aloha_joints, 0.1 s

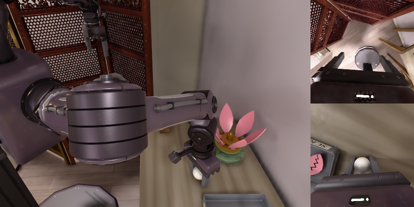R joints 30 123 -51 120 -58 14 -53, 289 -514 15, 6 -3 -100, 41 91 0, 41. L joints 149 22 -131 95 -75 52 150, 479 146 237, 0 0 -100, 0 -100 0, 110. Torso joints 544. Base. Camera -110 -655 577, 65 51 -57, 60 -80 -3
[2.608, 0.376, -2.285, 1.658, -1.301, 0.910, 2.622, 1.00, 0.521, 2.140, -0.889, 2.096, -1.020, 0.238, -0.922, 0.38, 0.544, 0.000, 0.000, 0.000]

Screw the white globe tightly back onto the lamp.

[2.609, 0.377, -2.285, 1.659, -1.301, 0.909, 2.622, 1.00, 0.533, 2.167, -0.859, 2.104, -1.047, 0.272, -0.920, 0.32, 0.544, 0.000, 0.000, 0.000]
